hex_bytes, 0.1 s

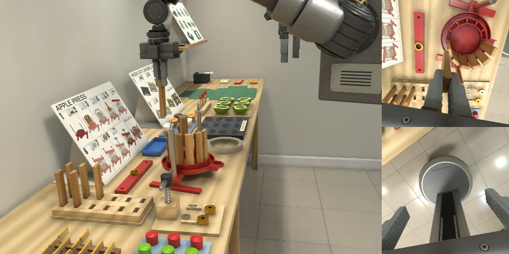R 318 146 1217, 0 100 0, 53 0 85, 110. L -100 194 1124, -1 100 0, 92 0 -38, 9. Base. Camera 511, -1 29 96, 100 5 0

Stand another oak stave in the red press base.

80080080080080080000083480E8FC7F380C811FFF800800800
